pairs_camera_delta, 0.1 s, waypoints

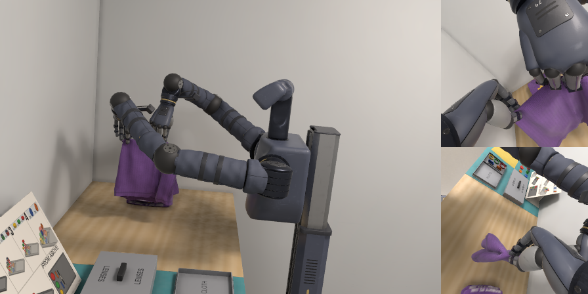R -213 -23 1912, -10 85 52, -29 48 -83, 0, tips 12 39 125, 18 52 126, 4 51 126, -13 47 122, -27 49 109. L -349 -32 1908, -9 87 48, 4 48 -87, 1, tips 14 -32 125, 19 -49 125, 3 -48 126, -12 -47 122, -28 -49 109. Base. Camera 1536, 9 -97 -21

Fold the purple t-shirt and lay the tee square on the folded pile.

R: position x=+1 y=+10 z=-25 rotation rx=+0.3 ry=+0.1 rz=-0.2 grip=+1 thumb thumb_x=+6 thumb_y=+24 thumb_z=-9 index index_x=+1 index_y=-14 index_z=-6 middle middle_x=+0 middle_y=-7 middle_z=-4 ring ring_x=+0 ring_y=+1 ring_z=+0 little little_x=+0 little_y=+0 little_z=+0 | L: position x=+1 y=+9 z=-26 rotation rx=+0.3 ry=+0.0 rz=-0.1 grip=-1 thumb thumb_x=+3 thumb_y=-23 thumb_z=-8 index index_x=+1 index_y=+13 index_z=-5 middle middle_x=+2 middle_y=+7 middle_z=-3 ring ring_x=+0 ring_y=+0 ring_z=+0 little little_x=+0 little_y=-1 little_z=+0 | base forward=+0 left=+0 turn_left=+0.0
